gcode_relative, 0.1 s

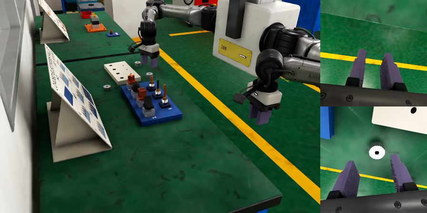R 341 -319 82, 0 0 -100, 31 -95 0, 54. L 321 389 150, 0 0 -100, -14 -99 1, 27. Base. Camera 951 906 630, -42 -76 -51, -88 48 0

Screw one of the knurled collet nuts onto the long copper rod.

T1 G91 G1 X-0.6 Y-1.0 Z-5.3 A-0.1 B0.1 C0.5 S53.8
